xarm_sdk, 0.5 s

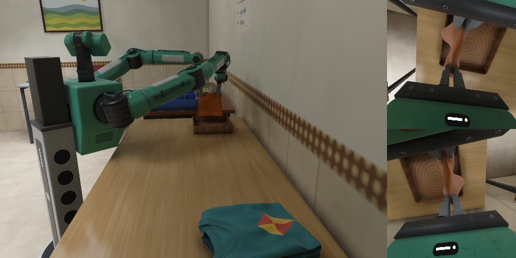R 789 -104 196, -5 9 -100, 60 80 4, 8. L 710 -41 192, 10 -3 -99, -60 -80 -3, 10. Base. Camera -428 -1305 497, 62 73 -29, 76 -65 -2
right.set_servo_cartesian([788.6, -104.2, 196.3, 177.7, -5.2, 143.5])
right.set_gripper_position(61)
left.set_servo_cartesian([710.0, -41.3, 192.4, -178.2, -5.8, -36.7])
left.set_gripper_position(76)
base.move(0.0, 0.0, 0.0)

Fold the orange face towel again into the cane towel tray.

right.set_servo_cartesian([789.6, -105.6, 181.6, 168.9, -5.6, 144.0])
right.set_gripper_position(33)
left.set_servo_cartesian([712.0, -41.1, 177.6, -169.6, -5.8, -38.3])
left.set_gripper_position(39)
base.move(-0.1, 0.1, 0.0)
